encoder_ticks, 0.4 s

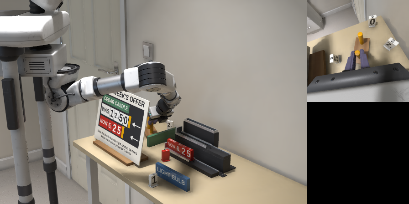R joints 23 108 -115 113 -29 34 -76, 556 337 73, -38 60 -71, 85 53 -1, 14. Torso joints 673. Base. Camera 617 -1460 753, -3 95 -31, 100 3 0
2310,3280,741,3334,1719,2440,1184,14,673,0,0,2048

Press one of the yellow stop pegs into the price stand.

2332,3312,769,3341,1750,2466,1180,0,674,0,0,2048
